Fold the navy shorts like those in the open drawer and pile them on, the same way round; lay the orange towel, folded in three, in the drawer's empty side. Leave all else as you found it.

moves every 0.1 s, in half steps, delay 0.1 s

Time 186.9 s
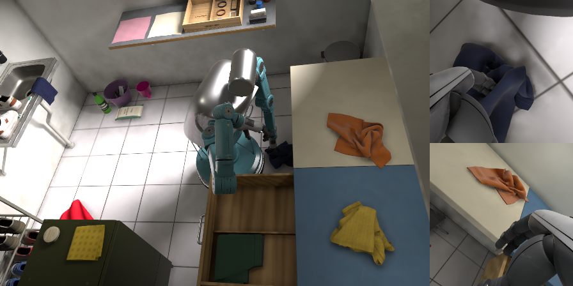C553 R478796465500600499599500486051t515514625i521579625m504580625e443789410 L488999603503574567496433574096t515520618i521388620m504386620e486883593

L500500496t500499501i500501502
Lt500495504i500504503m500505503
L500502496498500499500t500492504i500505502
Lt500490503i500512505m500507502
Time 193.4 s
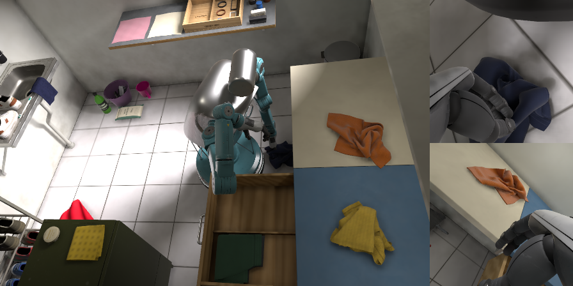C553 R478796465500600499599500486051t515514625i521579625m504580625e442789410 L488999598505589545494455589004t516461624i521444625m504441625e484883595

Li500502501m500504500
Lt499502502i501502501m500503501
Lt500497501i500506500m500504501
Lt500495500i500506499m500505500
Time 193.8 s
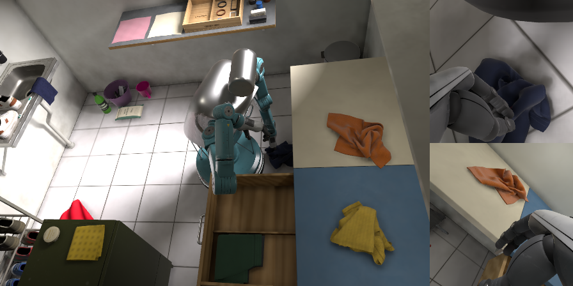C553 R478796465500600499599500486051t515514625i521579625m504580625e443789410 L488999598504590544495456590000t515460624i521447626m504446625e484883595

Lt501492498i499505498m500502499
Lt501490496i499507497m500503498
Lt501496498i500502499m500501499
Lt501495499i500504499
L506500501t501495499e499498506
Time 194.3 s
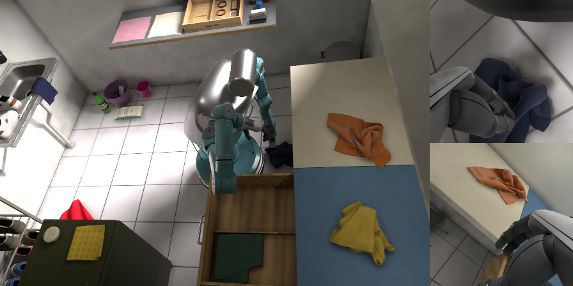C553 R478796465500600499599500486051t515514625i521579625m504580625e443789410 L488999598504590544495456590000t514458624i521448626m504449625e484883595

L520496504504506497500t501498499i500502499m500499500e500496534
L508492502503510499500t501503499i500497499m500496500e500492564
L481486497501512503500t501505499i500494500m500495500e508488568
L473484499501512503500t501508500i500492500m500492500e524486556
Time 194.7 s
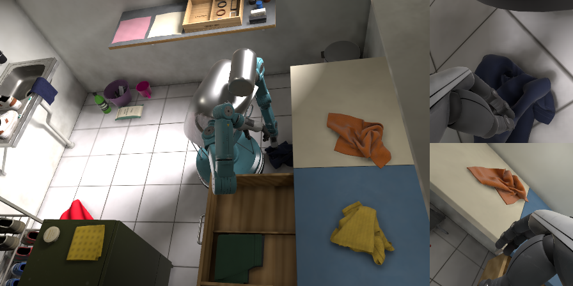C553 R478796465500600499599500486051t515514625i521579625m504580625e443789410 L490999598507589545498455589000t515458624i522448625m504448625e484882601

L481484506502512501500t500505500i500496500m500496500
L486486508502514501500t500508501i500494500m500493501
L489486508504514502500t500505500
L492486507504514502500t500507500i500493500m500493500
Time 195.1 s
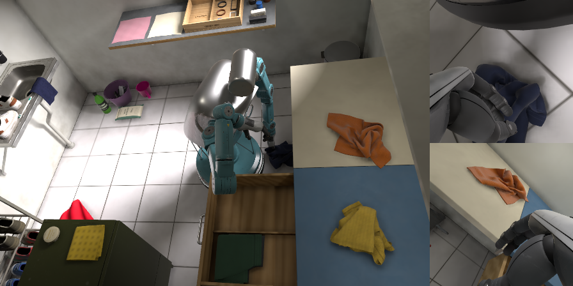C553 R478796465500600499599500486051t515514625i521579625m504580625e443789410 L486999599511588546508453588012t515467624i521440625m504439625e491879612

L494488506504514502500t500503500i500496500m500497500
L494490506504514502500t500506500i500494500m500494500
L494492506502516501500t500504500i500496500m500497500
L493494505502516501500t500507500i500494500m500494500
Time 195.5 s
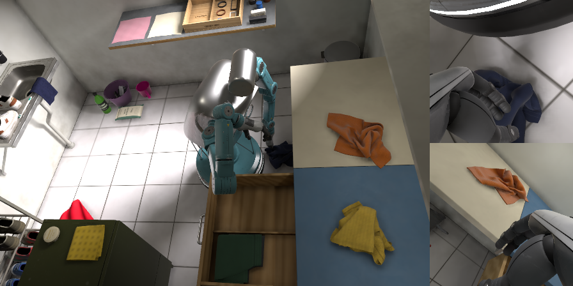C553 R478796465500600499599500486051t515514625i521579625m504580625e443789410 L485999601515587547517451586024t515473624i522433625m504433626e495878614

L494496503503516499500t500503500i500497500m500497500
L495496504503514499500t500506500i500494500m500494500
L494496503503516499500t500504500i500497500m500496500
L495496504504516500500t500507500i500494500m500494500
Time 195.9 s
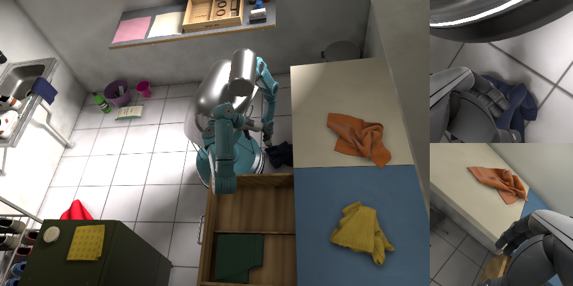C553 R478796465500600499599500486051t515514625i521579625m504580625e443789410 L483999601521586546527450582036t515478624i522427625m504428625e497877614

L495496504504516500500t500504500i500497500m500497500
L494496503502516501500t500506500i500494500m500494500
L494496503502516501500t500503500i500497500m500497500
L497496505503516499500t500506500i500494500m500494500e512500491
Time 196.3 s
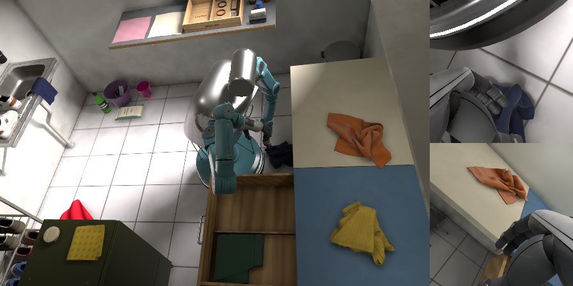C553 R478796465500600499599500486051t515514625i521579625m504580625e443789410 L482999602525586545536448578045t515483624i522423625m504423626e498877613

L495496504503516499500t500503500i499497500m500497500
L495496502503516499500t500506500i499494500m500494500
L495498502503516499500t501503500i500497500m500497500
L496498503503518499500t501506500i500494500m500494500
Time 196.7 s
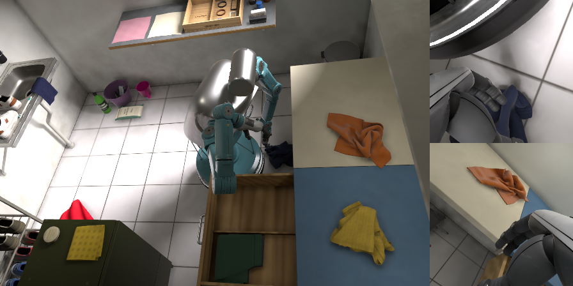C553 R478796465500600499599500486051t515514625i521579625m504580625e442789410 L482998603532584543545446571058t515490624i521416625m504416626e500877611

L496496503503518499500t500504500i500497500m500497500
L496496503503518499500t500506500i500494500m500494500
L497496501503514499500
hold
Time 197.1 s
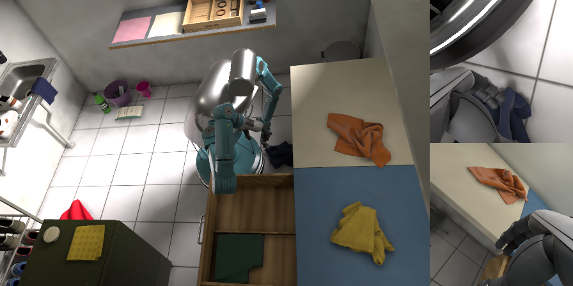C553 R478796465500600499599500486051t515514625i521579625m504580625e442789410 L481997603538583540554445564069t515495624i521411626m504411626e502877610

L500500500
Lt500501500
hold
L499500502500504500500t500503500i500497500m500497500
L497498501503510499500t500503500
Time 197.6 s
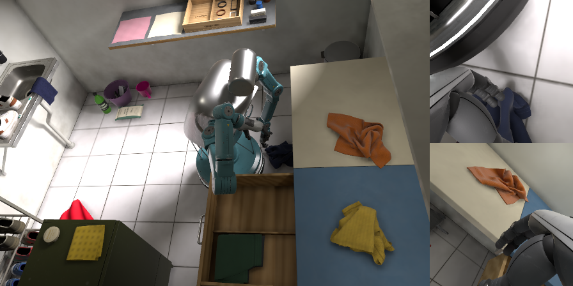C553 R478796465500600499599500486051t515514625i521579625m504580625e442789410 L481997603539583540555444562074t515498624i521408626m504408626e502877610

L497496501503516499500t500505500i500495500m500495500
L497496501501518498500
L497496501501518498500t500505500i500495500m500495500
L496496498503518499500e500500500
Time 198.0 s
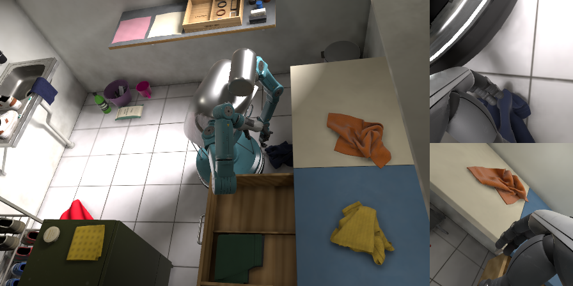C553 R478796465500600499599500486051t515514625i521579625m504580625e442789410 L481996603545582535562443554085t515503624i521403626m504403626e502877609

L498496499504518497500t500505500i500495500m500495500
L497496501504518497500
L496496498501518498500t500504499i500496499m500495500e499500502
L498496499501518498500t500503499
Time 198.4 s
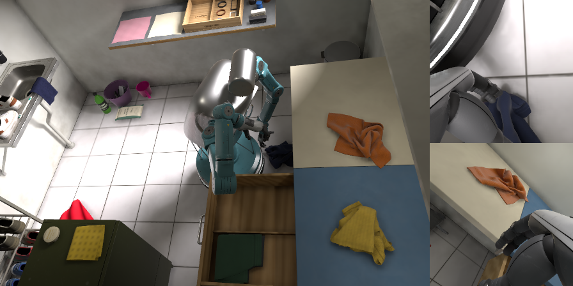C553 R478796465500600499599500486051t515514625i521579625m504580625e443789410 L480995603550581530568441544096t515508624i521397625m504398626e502877609

L498496499502518496500t500505498i500496498m500494499e495500504
L499498497502518496500e493500505
L498500499503518499500t500504499i500494498
L501500498503518499500t500504498i500492496m500496498
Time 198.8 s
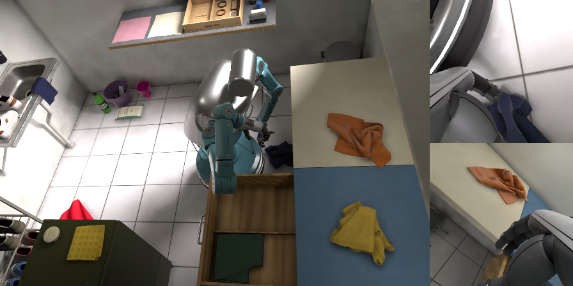C553 R478796465500600499599500486051t515514625i521579625m504580625e443789410 L480995603555579525571439535096t515513622i521398625m504393625e501877610

L502500496502520496500t500501500i500495498m500499500e494502499
L502500496502520496500t500505497i500493496m500495497
L501502498502518496500t500504498i500493496e488502505
L502502496501518498500t500507496i500487493m500494496
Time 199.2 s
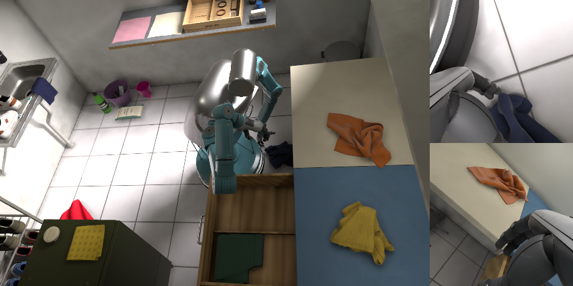C553 R478796465500600499599500486051t515514625i521579625m504580625e443789410 L481995601560578517575437523096t515519620i521392623m504388622e500878609

L502500496501520498500t500499500i500495497m500499500
L502500492500520496500t500505498i500492495m500495497
L501502494500518496500t500498500i500500499m500502501
L500502496501518498500t500503497i501490494m501496497e489502499
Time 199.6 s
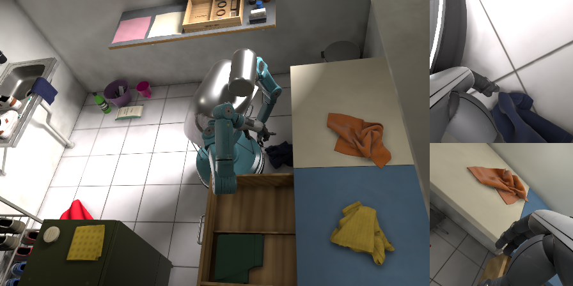C553 R478796465500600499599500486051t515514625i521579625m504580625e443789410 L481995600564577510576436513096t515521619i521388622m504384620e499878608

L499500493501520498500t500500499i501493496m501500500
L499500493500520496500t500506496i501488492m500493495
L499502493499516497500t499509495i500492493m500492494
Lt499508495i500492493
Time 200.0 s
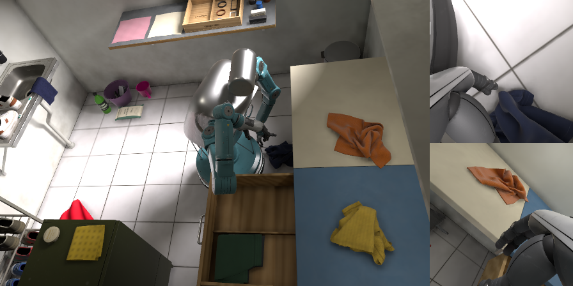C553 R478796465500600499599500486051t515514625i521579625m504580625e442789410 L481995598566575500575434501096t515526616i521380617m504379616e497879607

L500500500500502500500t500505496
hold
hold
L510498499501498498500i500499499m500498499
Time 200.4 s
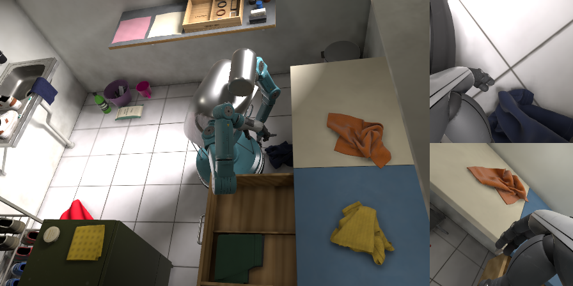C553 R478796465500600499599500486051t515514625i521579625m504580625e442789410 L481995598566575500575434500096t515531612i521376613m504376614e497879607

L523498499502496496500t500502498i500498498m500497497
L534498500501496494500m500498498
L538498500499496493500i500498498m500498498
L539496499499496493500t501501498
